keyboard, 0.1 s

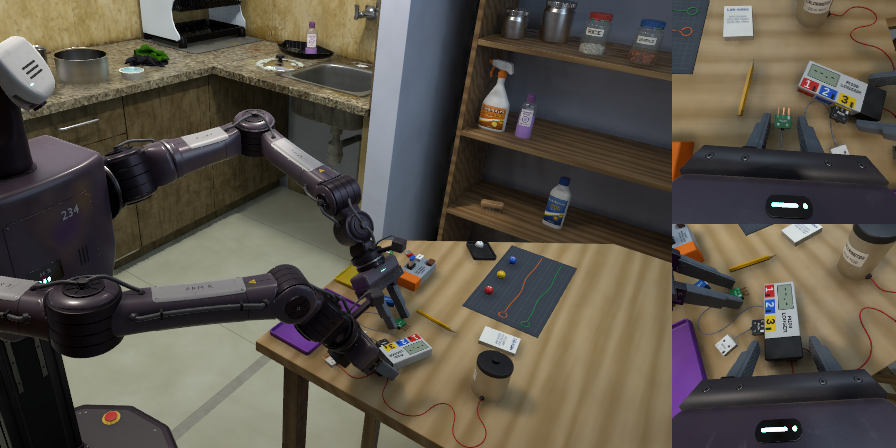R 127 733 779, 58 74 34, 51 0 -86, 71. L 175 736 907, 49 78 -39, -63 0 -78, 38. Camera 754, 3 50 87, 100 -6 0

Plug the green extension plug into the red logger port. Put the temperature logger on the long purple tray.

R> w1 x40 L> x38
